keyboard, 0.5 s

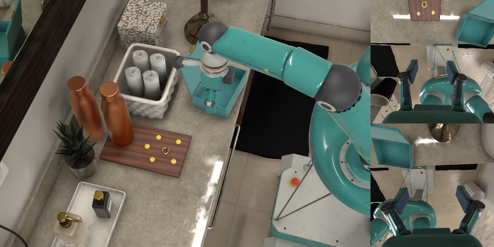R 152 1075 1153, 0 100 0, 27 0 96, 96. L 30 1083 754, 0 100 0, 30 0 95, 61. Camera 1385, -4 85 53, 100 4 0

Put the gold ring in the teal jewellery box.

L> a65 f89 w1 e5 j1 x23
